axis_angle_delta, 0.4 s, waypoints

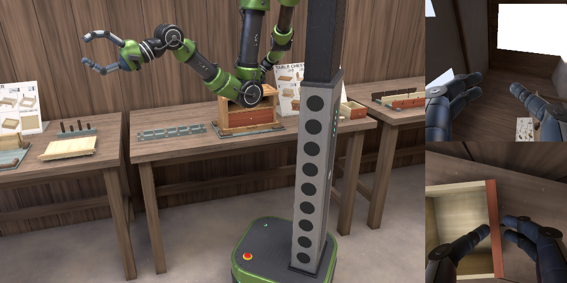R 413 -670 860, 23 -13 -97, -51 -86 0, 18, tips 0 -17 144, 12 18 146, -12 18 145. L 391 662 1354, 56 79 26, 15 21 -97, 40, tips 0 29 145, 12 -28 147, -12 -28 147. Base. Camera -351 1331 1489, 44 -80 -41, -88 -46 -5

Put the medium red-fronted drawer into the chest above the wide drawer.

right position: 0.0 0.1 -1.0; rotation: -0.92 0.24 -0.30 0.1; gripper: 0.9; thumb: 0.0 0.5 0.2; index: 0.0 -0.7 0.1; middle: 0.0 -0.5 0.1
left position: 0.0 0.0 0.0; rotation: -0.95 -0.03 0.31 0.1; index: 0.0 0.0 0.0; middle: 0.0 0.0 0.0
base: 0.0 0.0 0.0
